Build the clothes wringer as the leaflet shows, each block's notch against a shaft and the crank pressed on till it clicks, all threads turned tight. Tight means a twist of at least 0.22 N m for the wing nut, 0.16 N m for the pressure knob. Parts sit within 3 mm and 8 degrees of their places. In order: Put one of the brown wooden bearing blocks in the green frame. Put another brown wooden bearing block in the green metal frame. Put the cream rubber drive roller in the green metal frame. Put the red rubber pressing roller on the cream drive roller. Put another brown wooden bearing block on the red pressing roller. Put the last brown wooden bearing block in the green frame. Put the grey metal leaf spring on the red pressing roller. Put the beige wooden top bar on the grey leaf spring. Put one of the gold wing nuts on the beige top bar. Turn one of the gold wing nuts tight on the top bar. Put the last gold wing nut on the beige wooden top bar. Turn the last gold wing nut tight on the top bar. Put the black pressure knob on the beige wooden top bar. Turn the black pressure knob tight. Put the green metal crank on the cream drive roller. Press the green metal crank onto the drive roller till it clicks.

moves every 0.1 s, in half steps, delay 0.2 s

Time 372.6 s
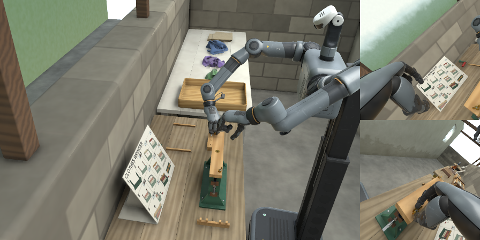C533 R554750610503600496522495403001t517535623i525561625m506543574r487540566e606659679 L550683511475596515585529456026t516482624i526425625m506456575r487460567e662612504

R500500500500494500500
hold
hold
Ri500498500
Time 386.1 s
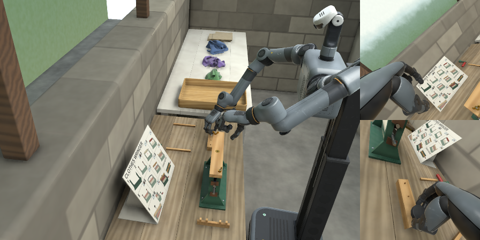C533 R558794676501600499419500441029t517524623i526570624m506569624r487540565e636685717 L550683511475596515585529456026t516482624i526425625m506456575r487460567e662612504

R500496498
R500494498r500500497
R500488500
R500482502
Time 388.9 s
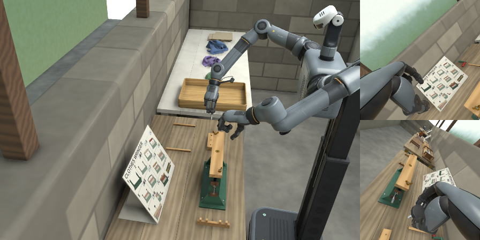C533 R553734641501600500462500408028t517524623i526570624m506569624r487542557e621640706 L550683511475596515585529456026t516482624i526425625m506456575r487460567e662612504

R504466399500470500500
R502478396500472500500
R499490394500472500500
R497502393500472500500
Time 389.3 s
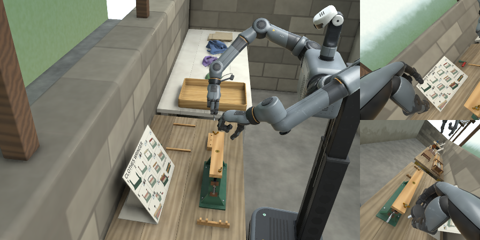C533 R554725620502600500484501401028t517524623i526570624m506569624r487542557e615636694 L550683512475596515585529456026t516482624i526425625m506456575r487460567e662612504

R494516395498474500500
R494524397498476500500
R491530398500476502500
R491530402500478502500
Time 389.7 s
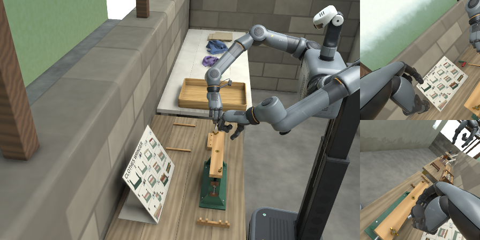C533 R553725597502600501504501400028t517524623i526570624m506569624r487542557e607642676 L550683511475596515585529456026t516482624i526425625m506456575r487460567e662612504

R495524420500482500500
R497516442500486502500
R498508471
hold
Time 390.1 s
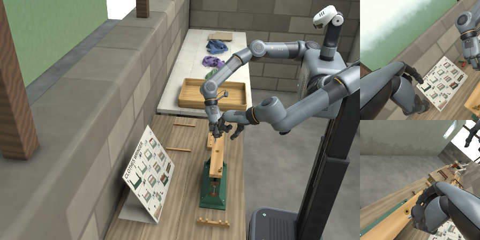C533 R552731577503600501521500402028t517524623i526570624m506569624r487542557e604655655 L550683511475596515585529456026t516482624i526425625m506456575r487460567e662612504

hold
hold
R500500500
hold
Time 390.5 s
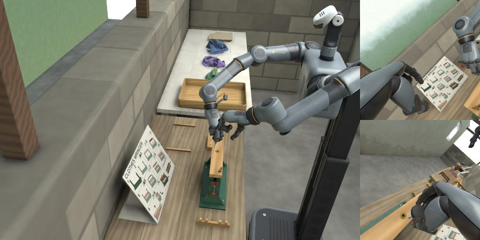C533 R552732573501600501524500403028t517524623i526570624m506569624r487542557e605659650 L550683511475596515585529456026t516482624i526425625m506456575r487460567e662612504

hold
R500500500
hold
hold
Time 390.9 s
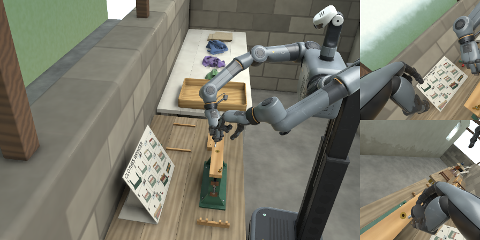C533 R552732573501600501524500403028t517524623i526570624m506569624r487542557e605659651 L550683511475596515585529456026t516482624i526425625m506456575r487460567e662612504

R502500500
hold
R502500498
R506502499502500500500
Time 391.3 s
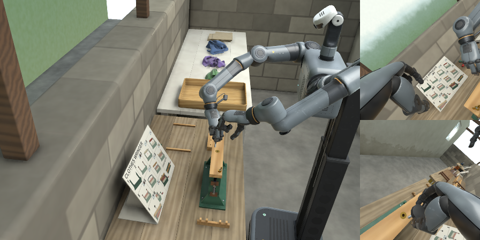C533 R552732573501600501524500403028t517524623i526570624m506569624r487542557e605659650 L550683512475596515585529456026t516482624i526425625m506456575r487460567e662612504

R511504498
R515506497504498499500
R515508497
R511512496
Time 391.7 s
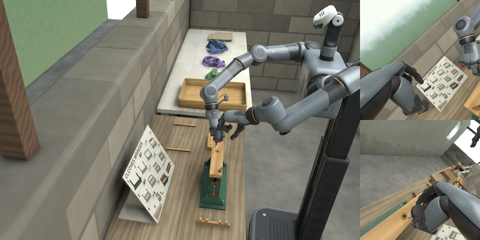C533 R553733573501600502524501403028t517524623i526570624m506569624r487542557e605658651 L550683511475596515585529456026t516482624i526425625m506456575r487460567e662612504

R504512499
R502514500
R500512500
R500510500
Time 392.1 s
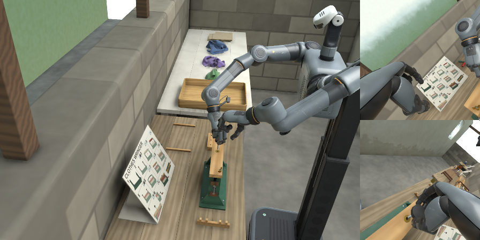C533 R555735572502600503525503403028t517524623i526570624m506569624r487542557e605658650 L550683511475596515585529456026t516482624i526425625m506456575r487460567e662612504

R500506500
hold
hold
hold
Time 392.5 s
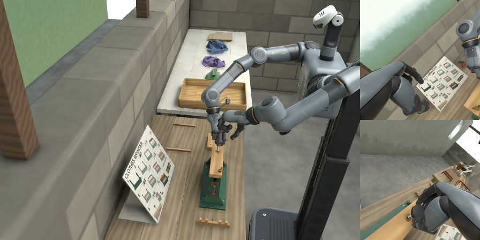C533 R555738572502600503525502403028t517524623i526570624m506569624r487542557e605660650 L550683511475596515585529456026t516482624i526425625m506456575r487460567e662612504

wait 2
R502498502
hold
R500498502
hold
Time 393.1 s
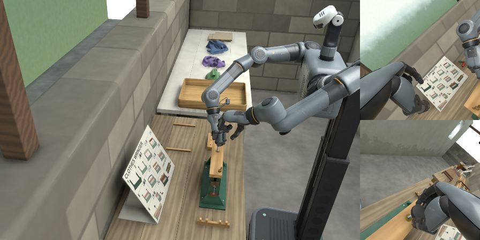C533 R555738572502600503525503403028t517524623i526570624m506569624r487542557e605660650 L550683511475596515585529456026t516482624i526425625m506456575r487460567e662612504

hold
Rt504527491r500501499
R500502500
hold
R502506500
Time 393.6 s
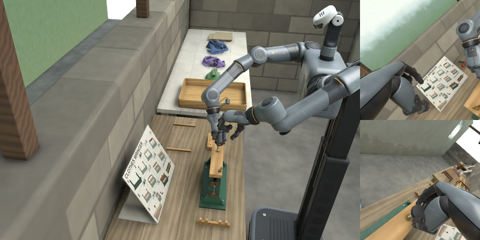C533 R555738572502600503525503403028t517524623i526570624m506569624r486543557e605660650 L550683511475596515585529456026t516482624i526425625m506456575r487460567e662612504

R502508500
R500510500
R500510502
R500510502
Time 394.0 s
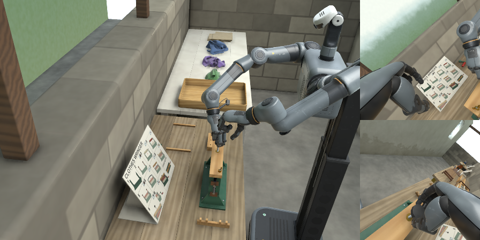C533 R555739572502600503525502403028t517524623i526570624m506569624r486543556e605661650 L550683511475596515585529456026t516482624i526425625m506456575r487460567e662612504

R500510502
R500510500
R500508500
R502508500
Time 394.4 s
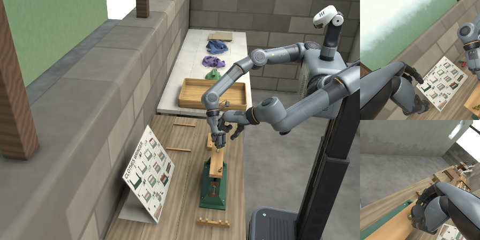C533 R555742572502600503525502403028t517524623i526570624m506569624r486543556e605663649 L550683511475596515585529456026t516482624i526425625m506456575r487460567e662612504

R502510500
R502510500
R500510502
R502508502e501514504
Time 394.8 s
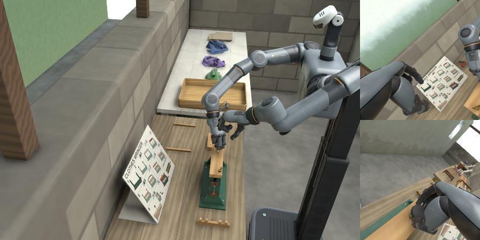C533 R555744572502600503524502403028t517524623i526570624m506569624r486543556e605664649 L550683511475596515585529456026t516482624i526425625m506456575r487460567e662612504

R502498500e502498502
hold
hold
hold
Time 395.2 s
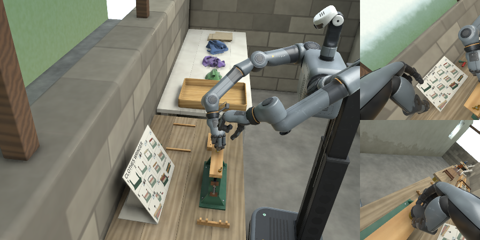C533 R555744572502600503524502403028t517524623i526570624m506569624r486543556e605666649 L550683511475596515585529456026t516482624i526425625m506456575r487460567e662612504

hold
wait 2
Re501486494
Re502474488
R502498500e502474488
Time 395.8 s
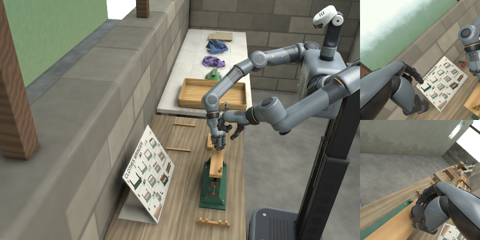C533 R555744572502600503524502403028t517524623i526570624m506569624r486543556e605665649 L550683511475596515585529456026t516482624i526425625m506456575r487460567e662612504

R502498500500500502500e500474488
Re501472484
hold
hold
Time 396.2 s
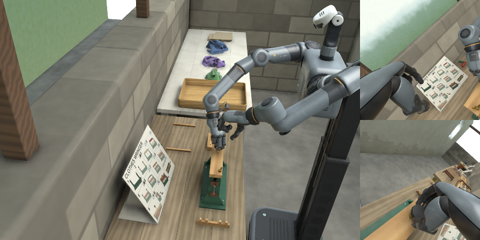C533 R555744572501600503524502403028t517524623i526570624m506569624r486543556e605660646 L550682511475596515585529456026t516482624i526425625m506456575r487460567e662611503

hold
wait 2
R502498502 B500500501
L504500499 B501500503
R504498503 L505498495 B502500505
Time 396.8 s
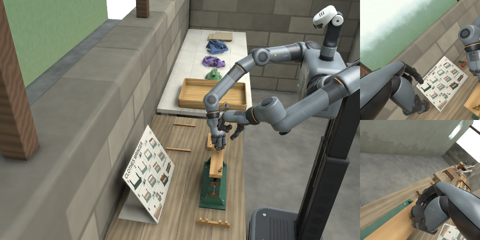C533 R555744572501600503524502403028t517524623i526570624m506569624r486543556e606658645 L550683511475596515585529456026t516482624i526425625m506456575r487460567e662612504

R506498503500502500500 L505498493500498500500 B502500507
R505498505 L508500491 B503500509
R507498504500502500500m500488496 L510500490500498500500e511504496 B503500511
R507498505500502500500 L508500489500498500500e511508494 B504500513
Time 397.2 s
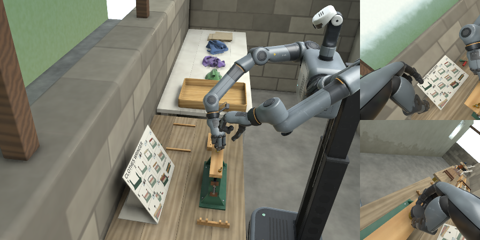C533 R555744572501600503525503403028t517523623i526569624m506568624r486543556e605657645 L551683509475596515586529458026t516482624i526425625m506456575r487460567e663611504

R507498505500502500500 L506500489500498500500e509508496 B504500515
R509498506500504500500 L506500489e507506497 B505500516
R509498508498506500500i499490497m500492497 L506500489500498500500e509506496 B505500517
R511498508498506498500 L504502489e507506495 B506500518
